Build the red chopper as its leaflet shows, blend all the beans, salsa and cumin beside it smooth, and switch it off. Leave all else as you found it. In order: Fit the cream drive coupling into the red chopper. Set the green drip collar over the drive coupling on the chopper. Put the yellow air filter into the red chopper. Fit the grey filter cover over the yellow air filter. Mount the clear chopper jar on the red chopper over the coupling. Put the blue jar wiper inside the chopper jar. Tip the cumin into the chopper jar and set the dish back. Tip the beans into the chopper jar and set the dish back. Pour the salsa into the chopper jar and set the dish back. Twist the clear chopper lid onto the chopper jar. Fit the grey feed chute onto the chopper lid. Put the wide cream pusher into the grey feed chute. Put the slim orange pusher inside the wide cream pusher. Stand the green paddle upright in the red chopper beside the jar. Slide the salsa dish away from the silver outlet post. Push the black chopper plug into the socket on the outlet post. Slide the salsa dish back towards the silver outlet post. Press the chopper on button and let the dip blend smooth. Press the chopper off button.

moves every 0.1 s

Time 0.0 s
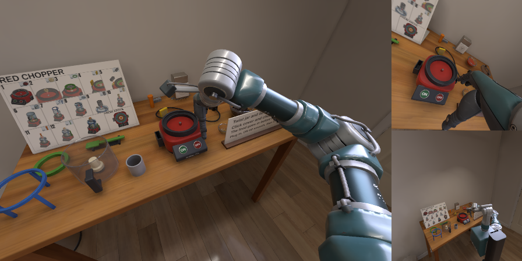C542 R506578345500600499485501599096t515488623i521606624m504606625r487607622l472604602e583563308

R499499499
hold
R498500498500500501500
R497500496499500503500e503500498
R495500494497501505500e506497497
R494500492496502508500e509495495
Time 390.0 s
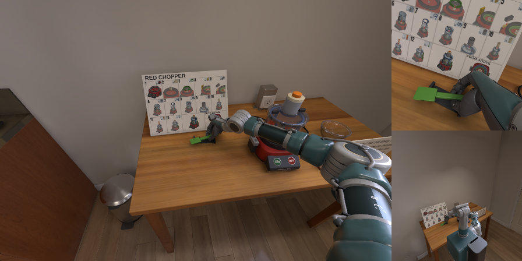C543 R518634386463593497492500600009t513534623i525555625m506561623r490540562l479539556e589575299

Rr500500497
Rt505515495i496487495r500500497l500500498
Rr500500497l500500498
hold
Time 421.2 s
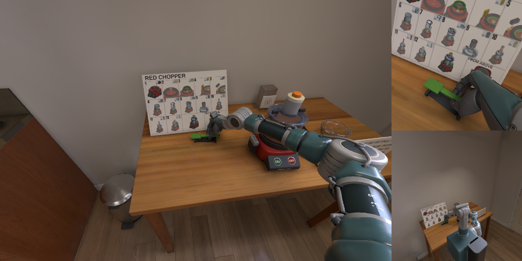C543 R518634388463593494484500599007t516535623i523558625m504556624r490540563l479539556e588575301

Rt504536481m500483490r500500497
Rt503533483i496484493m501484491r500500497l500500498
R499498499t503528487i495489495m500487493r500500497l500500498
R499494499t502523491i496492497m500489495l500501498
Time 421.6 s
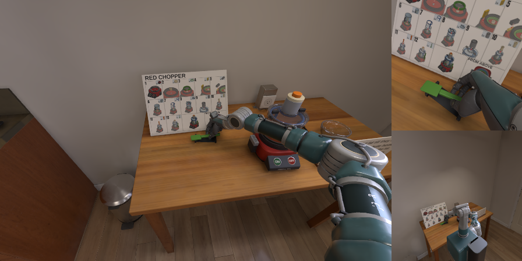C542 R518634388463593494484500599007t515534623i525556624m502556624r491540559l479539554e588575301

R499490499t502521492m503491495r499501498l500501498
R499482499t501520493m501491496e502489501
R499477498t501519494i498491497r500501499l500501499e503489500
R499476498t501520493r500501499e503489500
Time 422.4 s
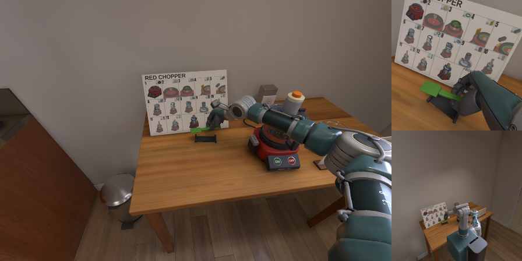C543 R518621388463593494484500599009t516534624i524557625m507558625r490542556l478541551e589569301

R499498498
Rt501519493r499502499
hold
hold
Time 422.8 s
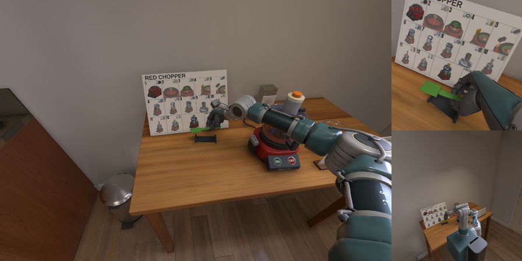C543 R518621388463593494484500599009t516534624i524557625m507558625r490543556l478541551e589569301

hold
hold
hold
hold
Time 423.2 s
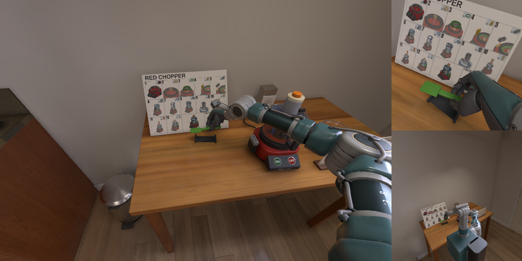C543 R518621388463593494484500599009t516534624i524557625m507558625r490543556l478541551e589569301

hold
hold
hold
hold
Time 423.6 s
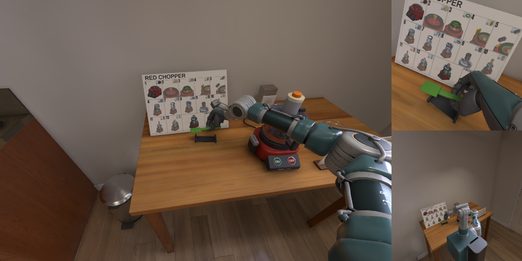C543 R518621388463593494484500599009t516534624i524557625m507558625r490543556l478541551e589569301

hold
hold
hold
hold
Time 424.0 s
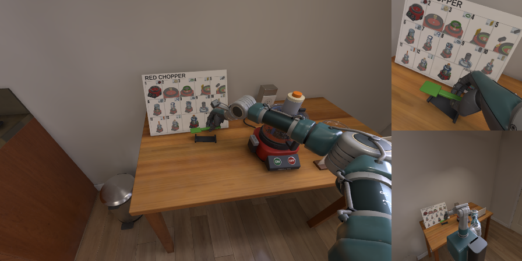C543 R518621388463593494484500599009t516534624i524557625m507558625r490543556l478541551e589569301

hold
hold
hold
hold
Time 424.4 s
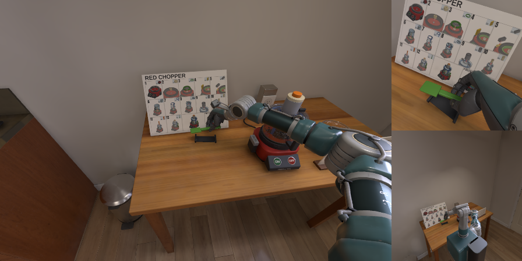C543 R518621388463593494484500599009t516534624i524557625m507558625r490543556l478541551e589569301

hold
hold
hold
hold
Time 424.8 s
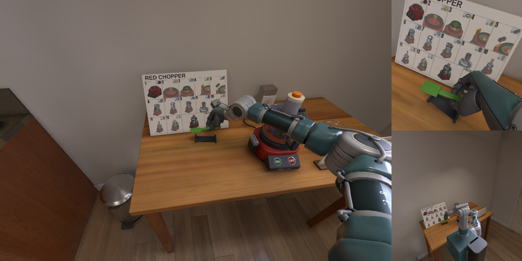C543 R518621388463593494484500599009t516534624i524557625m507558625r490543556l478541551e589569301

hold
hold
hold
hold
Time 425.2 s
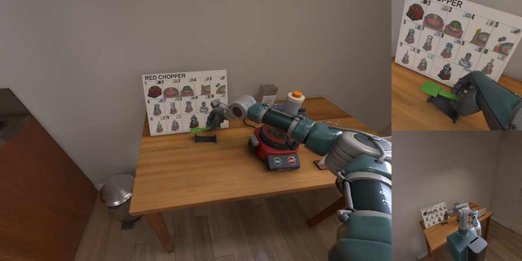C543 R518621388463593494484500599009t516534624i524557625m507558625r490543556l478541551e589569301

hold
hold
hold
hold
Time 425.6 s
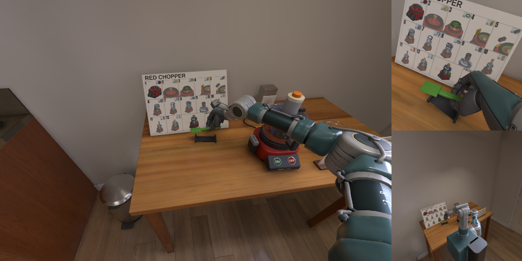C543 R518621388463593494484500599009t516534624i524557625m507558625r490543556l478541551e589569301

hold
hold
hold
hold
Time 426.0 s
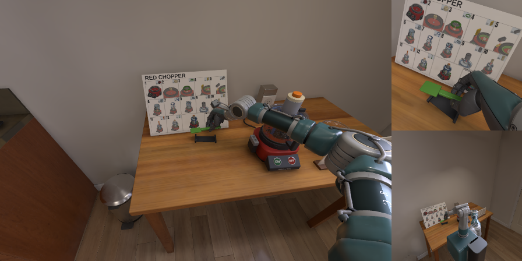C543 R518621388463593494484500599009t516534624i524557625m507558625r490543556l478541551e589569301

hold
hold
hold
hold
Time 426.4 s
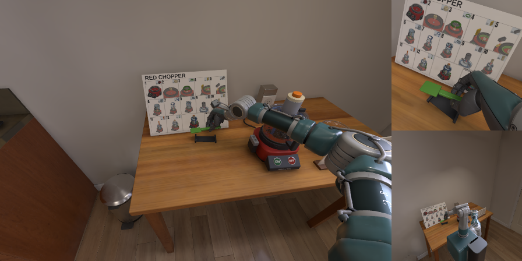C543 R518621388463593494484500599009t516534624i524557625m507558625r490543556l478541551e589569301

hold
R498497499
R496494500501499500500
R493488502503499501500
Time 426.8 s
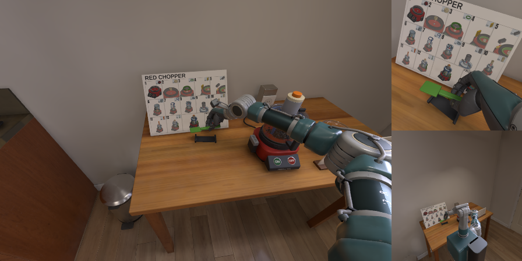C543 R517620388463593495483499599009t516534624i524557625m507558625r490543556l478541551e589568301

R490483504505498501500
R486473507509497502500
R482464511514496502500
R478454515520495503500
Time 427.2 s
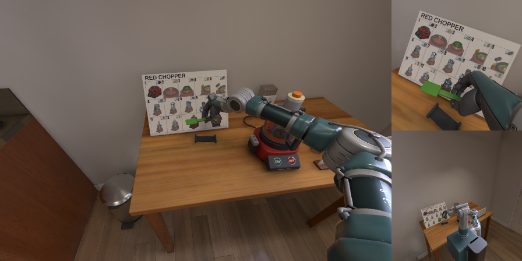C543 R511608393461592507479484597009t516534624i524557625m507558625r490543556l478541551e588567302

R475447517524493504500
R472437516528491504500e494493505
R470432513532490504500e494492505
R468428506534488505500
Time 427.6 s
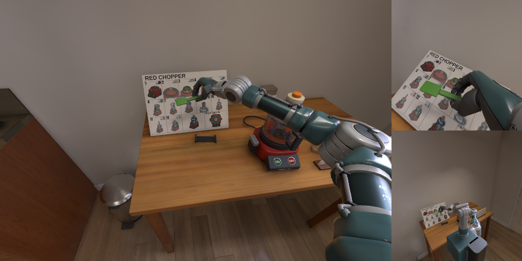C542 R502585402455583533471452583009t516534624i524557625m507558625r490543556l478541551e587563306

R468428498534487505500
R468427489534486504500
R467430481534484503500
R467434473533483502500
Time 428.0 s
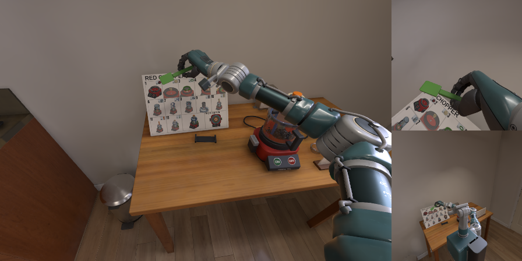C542 R487552400441556558460417538009t516534624i524557625m507558625r490543556l478541551e585559308

R468437466533482502500i498492497m499491496
R469444458532481501500
R470449452531480500500
R473456447530480499500
